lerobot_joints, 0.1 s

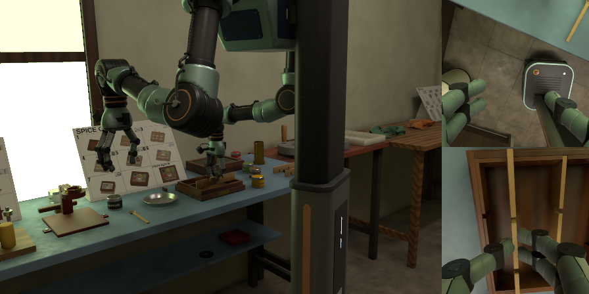R joints -7 -4 90 -5 -80 19, 383 -216 66, 5 -2 -100, 94 -33 6, 0, tips 0 -8 144, 12 7 146, -12 7 146. L joints -13 23 126 24 -110 104, 332 300 244, 0 0 -100, 0 -100 0, 65, tips 0 42 146, 12 -41 147, -12 -41 147. Torso joints 922. Base. Camera -463 1010 486, 54 -82 -20, -84 -55 -3
{"right_j1.pos": -7.2, "right_j2.pos": -4.3, "right_j3.pos": 90.0, "right_j4.pos": -5.4, "right_j5.pos": -79.7, "right_j6.pos": 19.2, "right_grip.pos": 0, "right_thumb_x.pos": 0.0, "right_thumb_y.pos": -8.4, "right_thumb_z.pos": 143.8, "right_index_x.pos": 11.5, "right_index_y.pos": 7.0, "right_index_z.pos": 145.9, "right_middle_x.pos": -11.5, "right_middle_y.pos": 6.9, "right_middle_z.pos": 145.9, "left_j1.pos": -13.3, "left_j2.pos": 22.9, "left_j3.pos": 126.0, "left_j4.pos": 23.8, "left_j5.pos": -110.0, "left_j6.pos": 104.1, "left_grip.pos": 52, "left_thumb_x.pos": 0.0, "left_thumb_y.pos": 41.8, "left_thumb_z.pos": 145.8, "left_index_x.pos": 11.5, "left_index_y.pos": -40.5, "left_index_z.pos": 146.9, "left_middle_x.pos": -11.5, "left_middle_y.pos": -40.5, "left_middle_z.pos": 146.9, "t1.pos": 921.6, "forward.pos": 0.0, "left.pos": 0.0, "turn_left.pos": 0.0}

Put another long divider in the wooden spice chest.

{"right_j1.pos": -7.3, "right_j2.pos": -4.1, "right_j3.pos": 89.6, "right_j4.pos": -5.2, "right_j5.pos": -79.2, "right_j6.pos": 19.2, "right_grip.pos": 0, "right_thumb_x.pos": 0.0, "right_thumb_y.pos": 20.7, "right_thumb_z.pos": 124.1, "right_index_x.pos": 11.5, "right_index_y.pos": -17.2, "right_index_z.pos": 132.1, "right_middle_x.pos": -11.5, "right_middle_y.pos": -17.2, "right_middle_z.pos": 132.1, "left_j1.pos": -13.3, "left_j2.pos": 23.0, "left_j3.pos": 126.0, "left_j4.pos": 23.8, "left_j5.pos": -110.0, "left_j6.pos": 104.1, "left_grip.pos": 52, "left_thumb_x.pos": 0.0, "left_thumb_y.pos": 42.4, "left_thumb_z.pos": 146.0, "left_index_x.pos": 11.5, "left_index_y.pos": -40.9, "left_index_z.pos": 146.9, "left_middle_x.pos": -11.5, "left_middle_y.pos": -40.9, "left_middle_z.pos": 146.9, "t1.pos": 921.6, "forward.pos": 0.0, "left.pos": 0.1, "turn_left.pos": 0.0}
